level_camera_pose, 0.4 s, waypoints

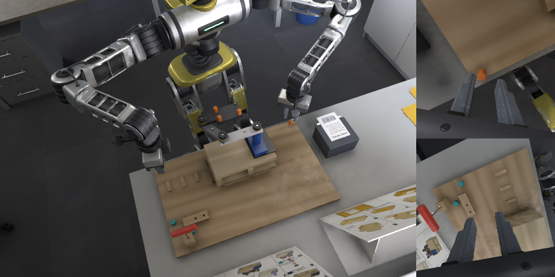R -222 808 430, 0 100 0, -15 0 99, 28. L 218 1034 737, -1 100 0, -92 -1 40, 28. Base. Camera 1109, -9 84 53, 99 10 0
R445702358500600500485500599028 L554759434499600500408499540028 B500500500

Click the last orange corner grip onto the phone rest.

L556762435499600499408500539028
